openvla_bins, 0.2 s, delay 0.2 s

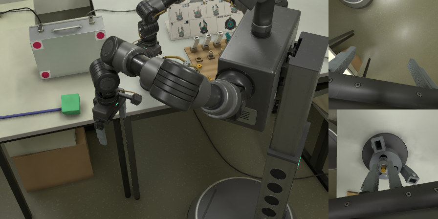R -63 -216 2122, 3 69 72, -69 -51 52, 19. L -155 53 1371, 3 70 71, -42 66 -63, 110. Base. Camera 1494, -3 -70 -71

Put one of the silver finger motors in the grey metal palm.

128 130 131 128 128 128 0 128 128 128 128 128 128 255 128 128 128
